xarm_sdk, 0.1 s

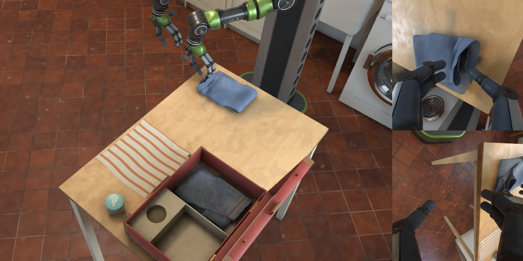R 488 -318 86, 4 52 -86, 6 85 52, 79, tips 0 -49 145, 12 48 147, -12 48 146. L 545 -92 79, 4 51 -86, -5 -86 -51, 40, tips 0 29 146, 12 -28 147, -12 -28 147. Base. Camera 1653 581 1323, -52 -33 -79, -58 81 5
right.set_servo_cartesian([488.4, -318.0, 85.7, 148.9, 0.1, 176.2])
right.set_gripper_position(535)
right.move_thumb(0.0, -48.7, 145.4)
right.move_index(11.5, 47.7, 146.7)
right.move_middle(-11.5, 47.6, 146.4)
left.set_servo_cartesian([545.0, -92.0, 79.2, -149.5, -0.3, -3.7])
left.set_gripper_position(271)
left.move_thumb(0.0, 29.3, 145.6)
left.move_index(11.5, -28.1, 146.6)
left.move_middle(-11.5, -27.9, 146.9)
base.move(0.0, 0.0, 0.0)

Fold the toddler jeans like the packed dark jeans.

right.set_servo_cartesian([488.3, -317.9, 85.7, 148.9, 0.1, 176.2])
right.set_gripper_position(536)
right.move_thumb(0.0, -49.0, 145.4)
right.move_middle(-11.5, 48.0, 146.4)
left.set_servo_cartesian([542.9, -115.8, 90.7, -155.4, -0.3, -3.6])
left.set_gripper_position(269)
left.move_thumb(0.0, 29.8, 145.7)
left.move_index(11.5, -28.3, 146.7)
left.move_middle(-11.5, -28.0, 146.9)
base.move(0.0, -0.2, 0.0)
